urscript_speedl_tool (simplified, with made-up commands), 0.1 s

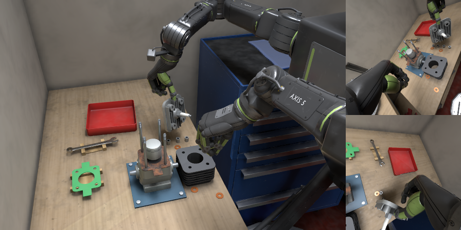R -32 545 873, 24 95 -22, -75 32 58, 17, tips 17 6 125, 19 31 98, 6 44 74, -10 40 66, -22 39 59. L 98 491 557, 0 100 -1, 96 0 -28, 0, tips 15 -44 124, 24 -52 125, 6 -53 125, -10 -41 60, -22 -40 55. Base. Camera 706, 0 57 82, 100 0 0

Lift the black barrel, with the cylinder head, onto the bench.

right: speedl(in_tool([-0.035, -0.036, 0.028, 0.55, 0.40, 0.69]), a=5)
right: rq_move(205)
right: set_thumb([0.000, 0.000, 0.000])
right: set_index([0.000, -0.009, -0.012])
right: set_middle([0.000, 0.000, 0.000])
right: set_ring([0.000, 0.000, 0.000])
right: set_little([0.000, 0.000, 0.000])
left: speedl(in_tool([0.000, 0.000, 0.000, 0.00, 0.00, 0.00]), a=5)
left: rq_move(254)
left: set_thumb([0.000, 0.000, 0.000])
left: set_index([0.000, 0.000, 0.000])
left: set_middle([0.000, 0.000, 0.000])
left: set_ring([0.000, 0.000, 0.000])
left: set_little([0.000, 0.000, 0.000])
set_base([0.000, 0.000, 0.00])
